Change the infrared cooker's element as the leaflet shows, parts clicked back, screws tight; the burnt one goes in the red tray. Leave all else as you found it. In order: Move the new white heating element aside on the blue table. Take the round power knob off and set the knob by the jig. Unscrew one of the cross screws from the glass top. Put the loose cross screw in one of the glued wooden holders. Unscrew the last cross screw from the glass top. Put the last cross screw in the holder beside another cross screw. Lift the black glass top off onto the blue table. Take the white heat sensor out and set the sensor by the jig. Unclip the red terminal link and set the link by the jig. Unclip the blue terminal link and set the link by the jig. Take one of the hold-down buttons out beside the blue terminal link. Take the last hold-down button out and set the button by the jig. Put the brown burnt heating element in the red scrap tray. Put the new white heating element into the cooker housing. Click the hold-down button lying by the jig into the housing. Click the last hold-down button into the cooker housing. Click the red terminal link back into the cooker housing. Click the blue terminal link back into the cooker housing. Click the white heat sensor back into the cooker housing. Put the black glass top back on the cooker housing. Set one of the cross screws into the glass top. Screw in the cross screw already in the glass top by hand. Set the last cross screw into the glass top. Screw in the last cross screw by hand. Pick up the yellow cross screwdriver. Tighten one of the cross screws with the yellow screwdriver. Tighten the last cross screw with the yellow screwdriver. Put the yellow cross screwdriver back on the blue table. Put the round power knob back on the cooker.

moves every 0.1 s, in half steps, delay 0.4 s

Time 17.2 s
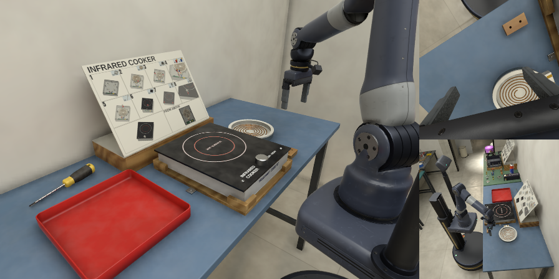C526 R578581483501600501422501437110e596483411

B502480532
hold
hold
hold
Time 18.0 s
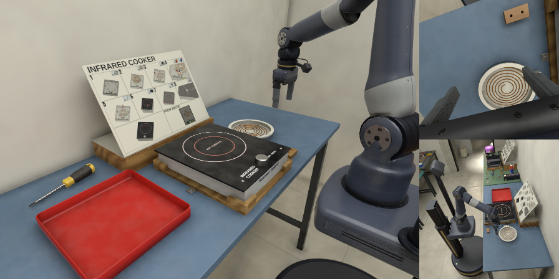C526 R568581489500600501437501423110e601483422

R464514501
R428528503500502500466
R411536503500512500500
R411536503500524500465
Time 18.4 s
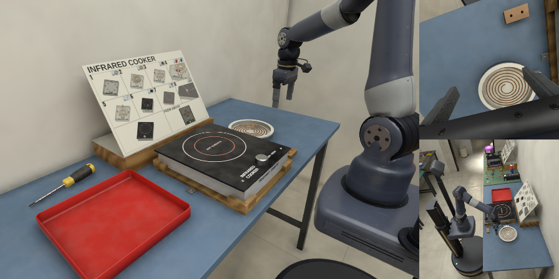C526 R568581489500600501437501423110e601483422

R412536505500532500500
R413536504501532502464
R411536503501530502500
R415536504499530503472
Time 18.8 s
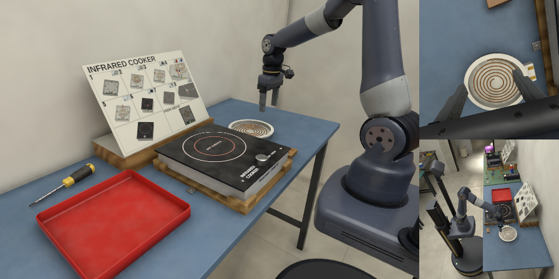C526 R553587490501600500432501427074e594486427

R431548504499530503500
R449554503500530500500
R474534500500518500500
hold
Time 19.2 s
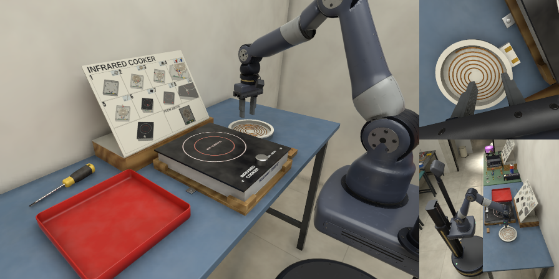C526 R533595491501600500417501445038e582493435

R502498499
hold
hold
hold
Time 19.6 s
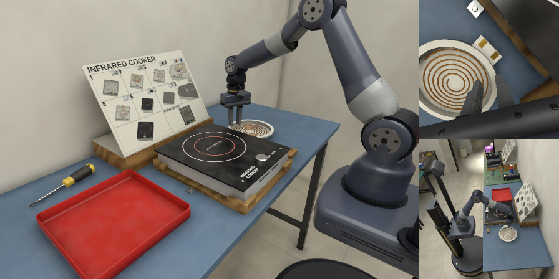C526 R524604492501600500408501460024e573500440

R504498499
hold
hold
R502498499
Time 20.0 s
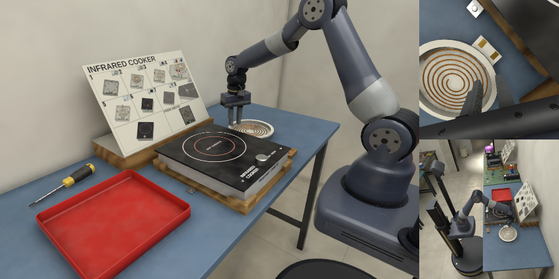C526 R524604492500600500409500460024e573500440

hold
hold
R494528502
R486554503
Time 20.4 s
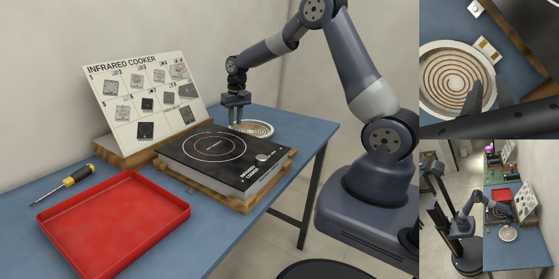C526 R524604491500600500409500460024e573500440

R490554502
R497538499
R502520499
hold
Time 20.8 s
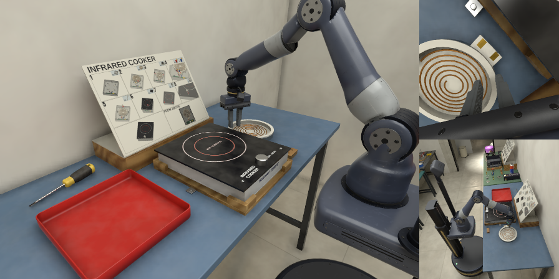C526 R523608492500600500409500460024e572501441

hold
R502498499501500502476
hold
hold
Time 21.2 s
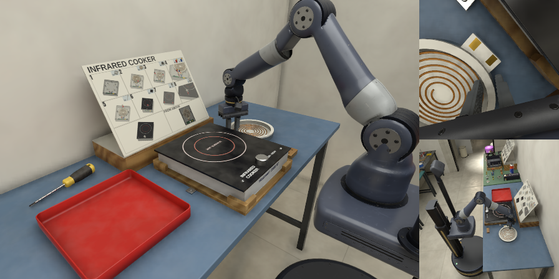C526 R522616492500600500409500459024e568505444

hold
hold
hold
R502456499
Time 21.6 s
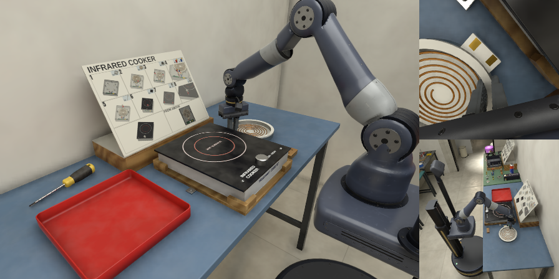C526 R522615492500600500409500459011e569505444

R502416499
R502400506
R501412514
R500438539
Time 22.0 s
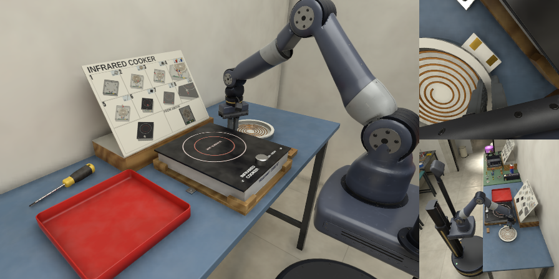C526 R522615492500600500409500459010e569505444

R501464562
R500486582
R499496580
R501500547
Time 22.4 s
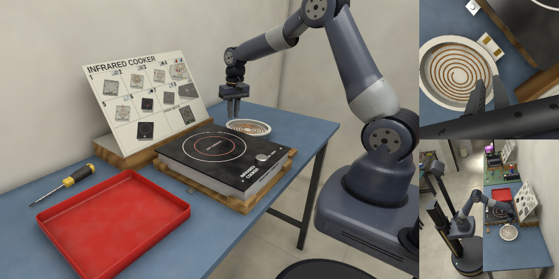C526 R522595494499600500409499460012e574499439

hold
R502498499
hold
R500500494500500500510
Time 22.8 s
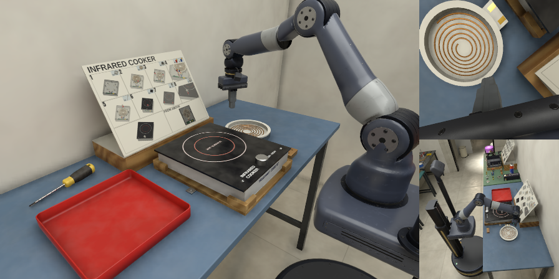C526 R522593510500600500408500460000e572505447

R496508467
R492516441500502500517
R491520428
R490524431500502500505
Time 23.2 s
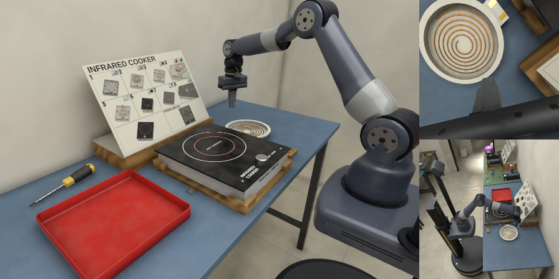C526 R522593511500600500409500460000e572506448

R493536445
R496542463
R500530483
R500510496
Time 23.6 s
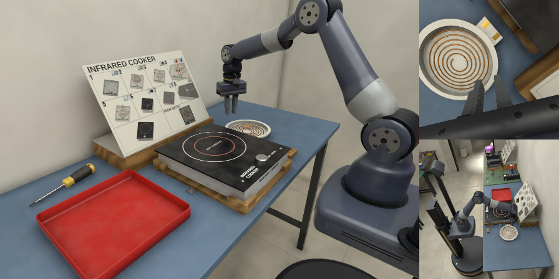C526 R520597499500600500408500461024e572502443

hold
hold
R500528500500502500500
R501558502502504499500
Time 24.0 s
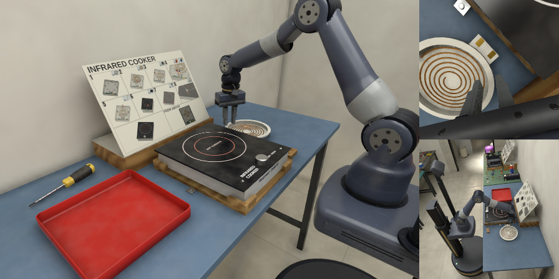C526 R519604492500600500408500461024e570502440

R501560502
R500538500501502502500
R501518497
R502504499500500500500
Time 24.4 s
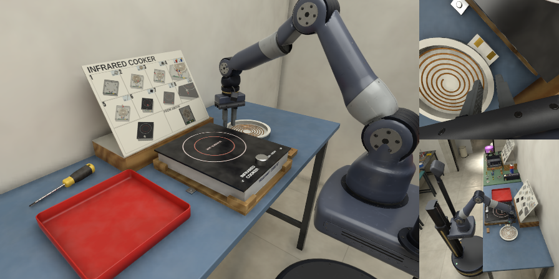C526 R518608492500600500408500462024e569503441

hold
R502498499500500500476
hold
hold
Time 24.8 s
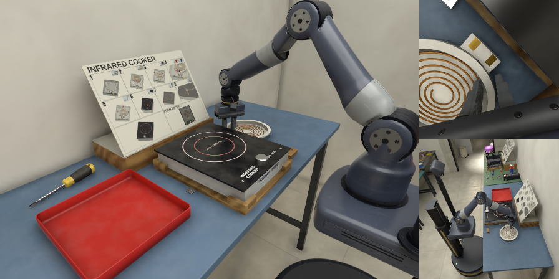C526 R518616492500600500407500463024e566507444

hold
hold
hold
hold
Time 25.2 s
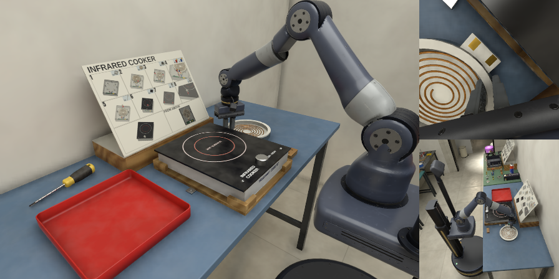C526 R518616492500600500407500463011e566507444

hold
R502456499
R502416499
R502400506
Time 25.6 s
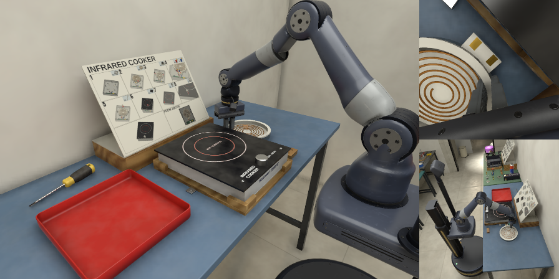C526 R518616492500600500407500463010e566507444

R504412516
R505436539499498498500
R507462562
R509484582500498500500
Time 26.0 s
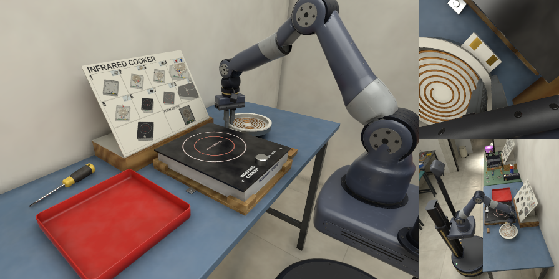C526 R518604492499600500407499463010e569503441

R510494591502498499500
R510502591502498499500
R510508584502498499500
R509530565
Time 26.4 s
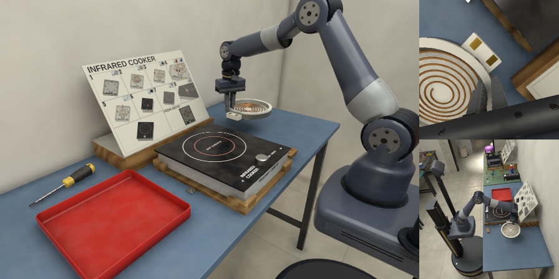C526 R519593503500600499407499462010e572502443

R505554541
R502576516502498499500
R503582503
R503560497
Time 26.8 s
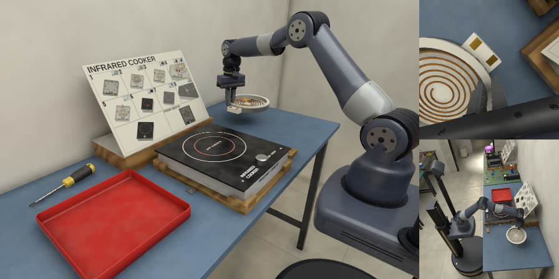C526 R521595522499600499408499461010e570513455

R503530497
R501512497
R502506499
R502504499501500497500
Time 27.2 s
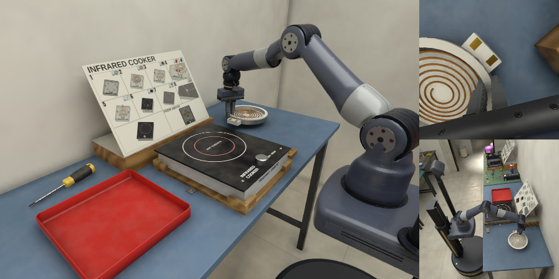C526 R522611525499600499408499460010e568522461

R502506499501500497514
hold
hold
hold
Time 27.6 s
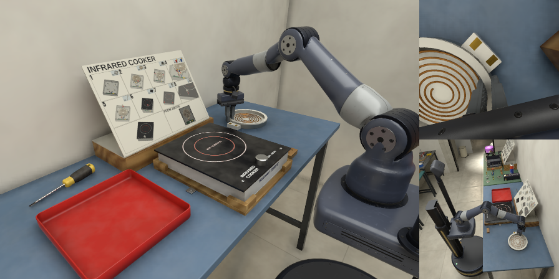C526 R522615525499600500408499460010e567524461

hold
hold
R502454499500496500500
R502408499500490500500
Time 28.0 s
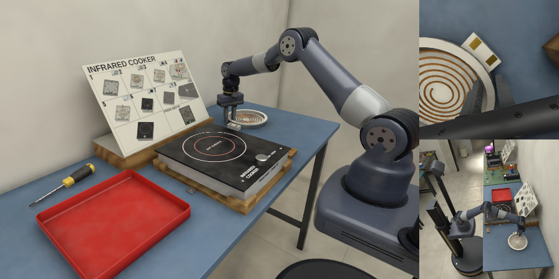C526 R522616525500600500408500460024e567524462

R506394493501488502500
R516410485500490500500
R538440466500490500500
R553470444500490500503
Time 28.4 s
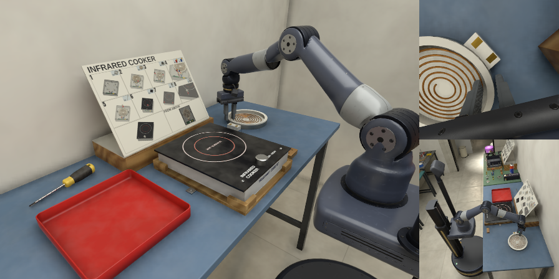C526 R522609526500600500409500458024e567523461

R546488421498490501500
R529494405498490501503
R514496395499490498500
R508494391499490498503
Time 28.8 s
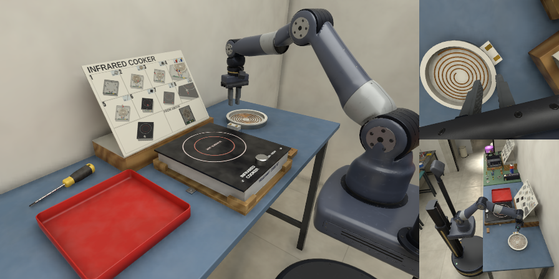C526 R527593520500600501413500450025e572512455

R508494391500490500500
R509494393500490500503
R509494393498490501500
R507496394498490501503
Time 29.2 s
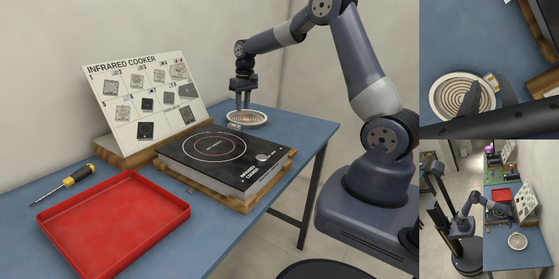C526 R532592499500600500417500444033e579497441

R507496392500490500500
R508494391499488498503
R509494393497488499500
R507496394498490501503
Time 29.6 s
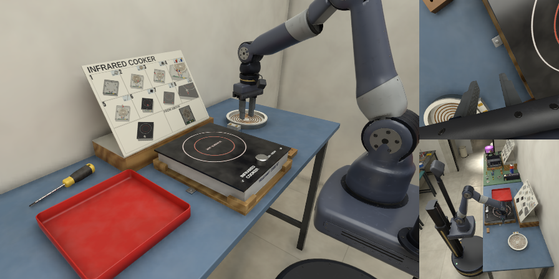C526 R534591476499600500422500438039e584488427

R507496394498490501500
R507494394498490501503
R507494394498490501500
R507494394500490500504
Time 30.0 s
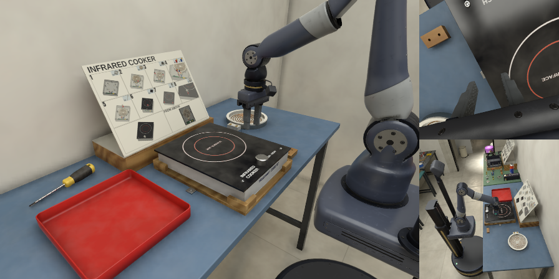C526 R535590452500600501427500431045e590483414

R507496394499490498500
R506496401497490499500
R504496440
R503498480
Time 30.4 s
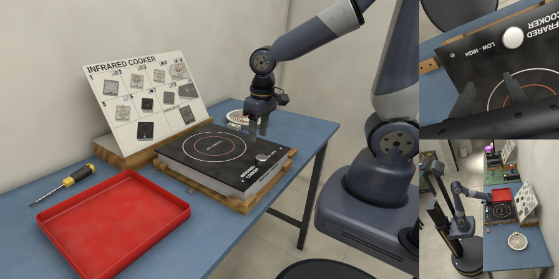C526 R536589428500600501433500426052e598480404

hold
hold
hold
hold
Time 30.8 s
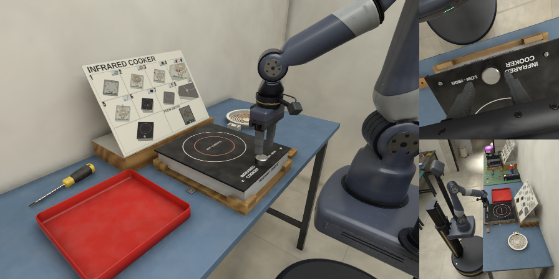C526 R537589411500600501437501422052e603479399

R499500503
R497500503
R499500503
hold
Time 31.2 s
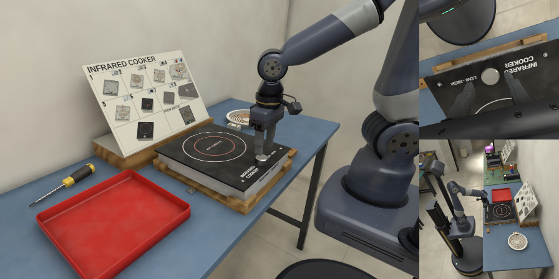C526 R537589411500600500437500422052e603479399

hold
R498526501
R496550501
R498546501
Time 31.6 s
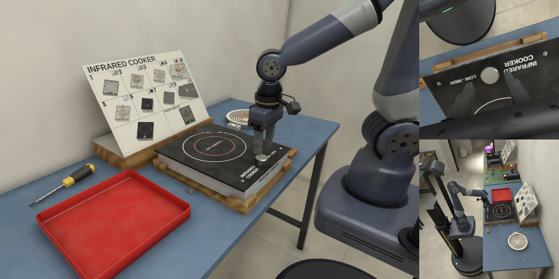C526 R536589412500600500437500422052e603479399

R500526500
R502514499
R501508502
R501504502
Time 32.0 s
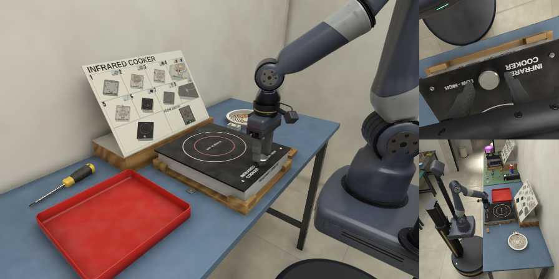C526 R536596412500600500437500422052e598480400

hold
hold
R503500501500500500460
R503500501500500500460
